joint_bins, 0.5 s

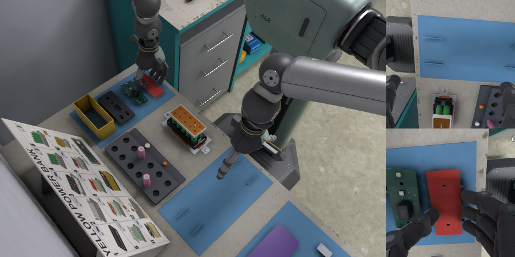R joints 116 55 -127 132 -68 0 -17, 392 -266 33, 1 0 -100, -100 0 -1, 29, tips 0 -24 145, 23 23 147, 0 22 147, -23 22 147. L joints 127 35 -117 123 -70 23 -6, 442 159 156, -1 0 -100, 100 -1 -1, 126, tips 0 75 145, 23 -101 131, 0 -74 147, -23 -103 129. Torso joints 706. Base. Camera 853 336 968, -40 -34 -85, -72 69 6

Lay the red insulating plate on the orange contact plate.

128 127 129 126 128 129 127 78 128 128 128 128 128 128 128 129 127 128 128 128 128 128 128 128 128 128 128 255 128 128 128 128 128 128 128 128 128 128 128 128 128 128 128 128
